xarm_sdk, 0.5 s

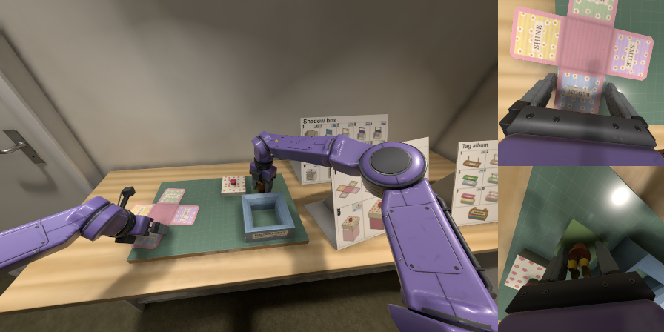R 605 -165 47, 0 0 -100, -77 -63 0, 52. L 503 243 38, 41 -12 -90, -26 -97 1, 94. Base. Camera 135 -17 538, 78 -16 -60, -20 -98 0
right.set_servo_cartesian([604.8, -164.9, 46.9, 179.9, 0.0, -50.7])
right.set_gripper_position(468)
left.set_servo_cartesian([503.2, 242.8, 38.4, 179.5, -25.3, -14.6])
left.set_gripper_position(850)
base.move(0.0, 0.0, 0.0)

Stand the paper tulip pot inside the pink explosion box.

right.set_servo_cartesian([604.8, -164.8, 46.7, 179.9, 0.0, -50.7])
right.set_gripper_position(287)
left.set_servo_cartesian([503.3, 243.1, 37.4, 180.0, -25.3, -14.8])
left.set_gripper_position(741)
base.move(0.2, 0.0, 0.0)
